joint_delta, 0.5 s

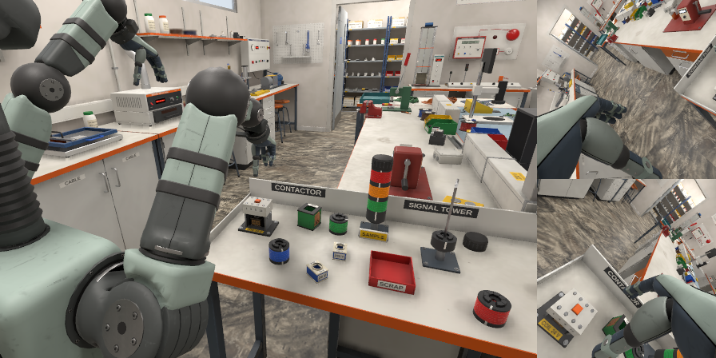R joints 147 2 29 79 30 -30 -9, 612 -87 217, 0 1 -100, 100 6 0, 79, tips 13 -8 104, 20 82 106, 5 86 105, -8 34 55. L joints 152 -6 7 27 70 -85 -62, 525 201 462, 0 0 -100, -100 0 0, 81, tips 13 10 103, 18 -89 104, 3 -89 105, -11 -90 102. Torso joints 654. Base. Camera -110 -464 521, 83 41 -39, 43 -90 -3

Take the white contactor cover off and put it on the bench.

R398472500515471616534499t500500500i500503498m500500500r500500500 L501500500501502500498500 B500500500
